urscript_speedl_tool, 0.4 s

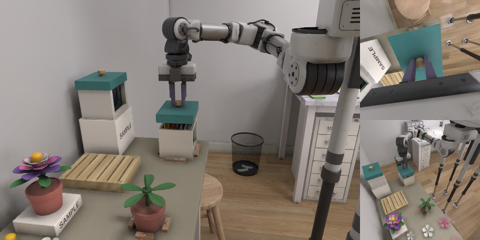R -12 261 839, 0 100 -1, 99 0 -17, 22. Base. Camera 433, -1 36 93, 100 3 0

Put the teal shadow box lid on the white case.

speedl(in_tool([-0.001, 0.000, 0.014, 0.00, 0.00, 0.00]), a=5)
rq_move(255)
set_base([0.000, 0.000, 0.000])
